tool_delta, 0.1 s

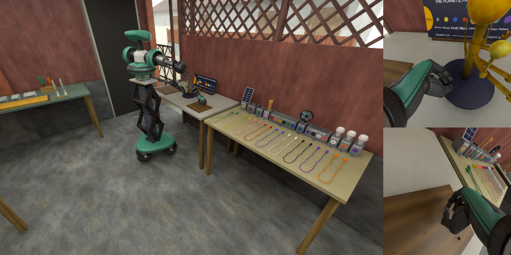R 118 830 1834, -1 100 0, 97 1 -24, 2, tips 18 34 106, 19 58 108, 7 44 68, -10 41 60, -21 40 54. L -107 818 2218, 50 84 -20, -38 0 -93, 6, tips 15 -36 124, 24 -57 125, 6 -57 125, -10 -41 66, -22 -39 60. Base. Camera 1659, -1 53 85, 100 1 0

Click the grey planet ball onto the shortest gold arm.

R532478471500500489498t500501499i500498499m500500500r500500500l501499500 L490501509499499499506t501500501i500500501m500489506r500500500l500500500 B500500500
